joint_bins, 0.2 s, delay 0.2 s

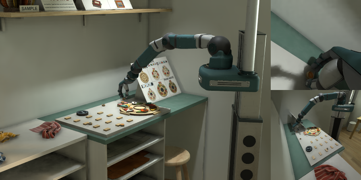R joints 42 84 46 14 0, 626 -492 43, -1 0 -100, 74 -67 -1, 31, tips 15 24 125, 23 70 126, 7 70 125. Torso joints 767. Base. Camera 251 1897 676, 12 -96 -24, -99 -12 0

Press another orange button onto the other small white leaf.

128 129 127 128 128 82 128 128 128 128 128 128 128 128 128 128 128 128 128
